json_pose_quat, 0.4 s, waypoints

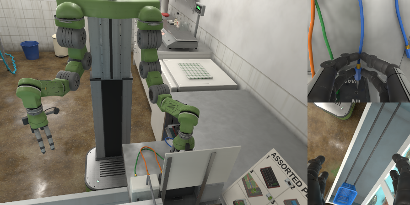R 442 -328 981, 0 0 -100, 90 44 0, 126, tips 18 -74 147, 18 74 147, -18 74 147, -18 -74 147. L 586 278 912, 3 0 -100, -4 100 0, 0, tips 19 9 145, 18 -5 145, -18 -12 146, -18 11 146. Base. Camera 1242 -55 1694, -80 22 -55, 21 97 8
{"right": {"position": [0.442, -0.328, 0.981], "rotation": [0.003, -0.528, -0.849, 0.000], "gripper": 0.126, "thumb": [0.018, -0.074, 0.147], "index": [0.018, 0.074, 0.147], "middle": [-0.018, 0.074, 0.147], "ring": [-0.018, -0.074, 0.147]}, "left": {"position": [0.586, 0.278, 0.912], "rotation": [0.016, -0.019, 1.000, -0.001], "gripper": 0.000, "thumb": [0.019, 0.009, 0.145], "index": [0.018, -0.005, 0.145], "middle": [-0.018, -0.012, 0.146], "ring": [-0.018, 0.011, 0.146]}, "base": [0.000, 0.000, 0.000]}

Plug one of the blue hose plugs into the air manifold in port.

{"right": {"position": [0.443, -0.328, 0.981]}, "left": {"position": [0.601, 0.277, 0.911], "rotation": [0.012, -0.019, 1.000, 0.001], "thumb": [0.019, -0.024, 0.122], "index": [0.018, 0.038, 0.107], "middle": [-0.018, 0.035, 0.108], "ring": [-0.018, -0.037, 0.106]}}
